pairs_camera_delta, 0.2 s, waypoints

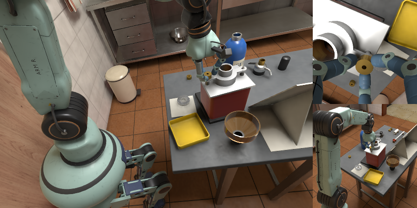R 168 -102 555, 35 60 72, -94 25 24, 22, tips 0 -21 147, 17 8 145, -15 9 146. Base. Camera 583, -20 -65 -73

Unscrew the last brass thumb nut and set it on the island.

position x=+0 y=+0 z=-2 rotation rx=+6.8 ry=+11.2 rz=+13.5 grip=+7 thumb thumb_x=+0 thumb_y=-4 thumb_z=+0 index index_x=+4 index_y=+2 index_z=+0 middle middle_x=-2 middle_y=+1 middle_z=+0 | base forward=+0 left=+0 turn_left=+0.0
